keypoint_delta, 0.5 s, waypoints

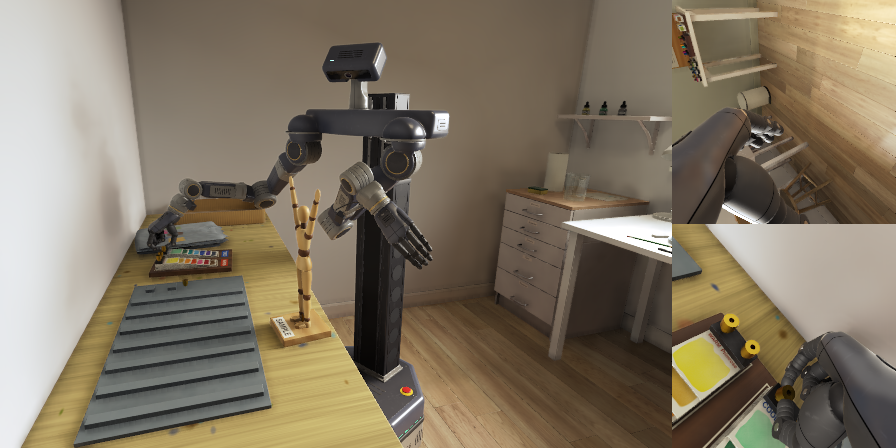R -597 484 1342, 0 100 0, -83 0 -56, 2, tips 14 35 106, 19 60 108, 7 45 63, -10 41 56, -22 42 51. L 204 348 993, 69 65 31, -15 -29 95, 96, tips 15 12 123, 21 -106 124, 4 -106 125, -13 -107 122, -28 -104 102. Base. Camera 533, 0 27 96, 100 -1 0

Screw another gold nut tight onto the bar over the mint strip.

R500499500498501492501501507t508523484i504478484m500500500r500502499l501499501 L501500501 B499499500
